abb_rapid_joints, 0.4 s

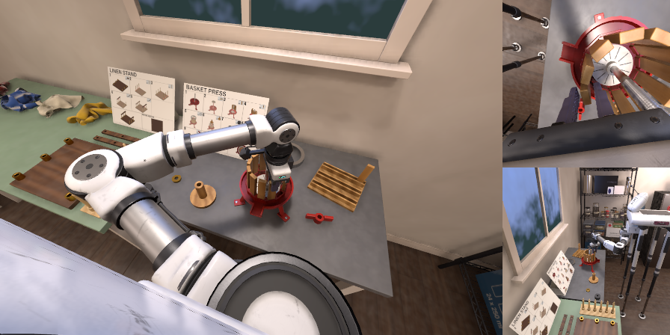R joints -78 93 84 132 83 92 6, 585 73 204, 0 -1 -100, 86 50 -1, 26. Torso joints 686. Base. Camera 242 25 693, 60 21 -77, 33 -94 0
MoveAbsJ [-78.4,93.4,84.3,132.2,83.3,91.7,5.7], vmax, fine, tool0;
g_MoveTo 26.0;
Set_torso [686.2];
Set_base [0.0,0.0,0.0];

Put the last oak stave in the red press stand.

MoveAbsJ [-76.3,95.6,80.3,130.4,79.1,93.4,5.6], vmax, fine, tool0;
